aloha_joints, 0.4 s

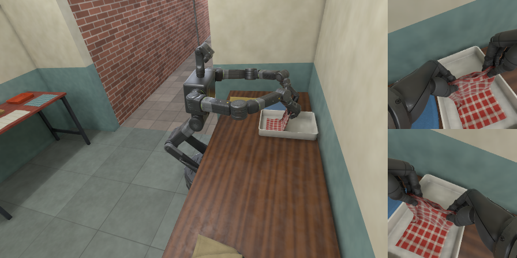R joints 97 23 -91 66 86 -58 55, 650 -53 157, -16 38 -91, 98 0 -18, 1, tips 15 35 126, 22 50 126, 1 51 127, -12 44 120, -27 49 110. L joints 86 22 -69 66 70 -69 51, 651 57 157, -16 -38 -91, -98 0 17, 1, tips 15 -36 126, 21 -53 126, 1 -50 126, -12 -47 121, -28 -49 109. Torso joints 250. Base. Camera 499 -1375 986, -32 75 -58, 94 31 -13
[1.502, 0.378, -1.211, 1.159, 1.228, -1.208, 0.890, 0.01, 0.015, -0.036, 0.126, 0.021, -0.053, 0.126, 0.001, -0.050, 0.126, -0.012, -0.047, 0.121, -0.028, -0.049, 0.109, 1.702, 0.402, -1.593, 1.159, 1.495, -1.013, 0.953, 0.01, 0.015, 0.035, 0.126, 0.022, 0.050, 0.126, 0.001, 0.051, 0.127, -0.012, 0.044, 0.120, -0.027, 0.049, 0.110, 0.250, 0.000, 0.000, 0.000]

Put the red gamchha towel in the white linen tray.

[1.485, 0.291, -1.206, 0.957, 1.235, -1.146, 0.769, 0.00, 0.020, -0.076, 0.105, 0.019, -0.029, 0.115, 0.005, -0.039, 0.120, -0.011, -0.043, 0.120, -0.028, -0.049, 0.109, 1.645, 0.316, -1.571, 0.961, 1.517, -0.981, 0.823, 0.00, 0.020, 0.076, 0.106, 0.018, 0.028, 0.115, 0.005, 0.038, 0.120, -0.011, 0.044, 0.119, -0.027, 0.049, 0.110, 0.250, 0.000, 0.000, 0.000]
